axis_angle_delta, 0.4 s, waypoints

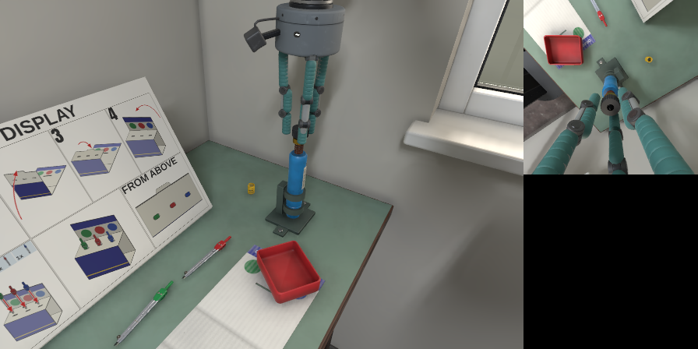R 555 -225 991, 0 0 -100, 99 12 0, 35. Base. Camera 323 268 1258, 44 -70 -56, -84 -54 2

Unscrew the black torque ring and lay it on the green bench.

position: 0.0 0.0 0.0; rotation: 0.00 -0.01 -1.00 51.8
base: 0.0 0.0 0.0
